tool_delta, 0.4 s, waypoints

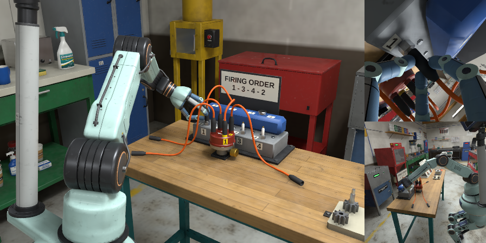R 79 469 1313, 83 54 -15, 54 -84 -2, 19, tips 0 -24 146, 15 5 148, -13 0 146. Base. Camera 1392, -1 36 93, 100 2 0

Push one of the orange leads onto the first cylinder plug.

R501492505500500500485t500500501i482494491m516501494
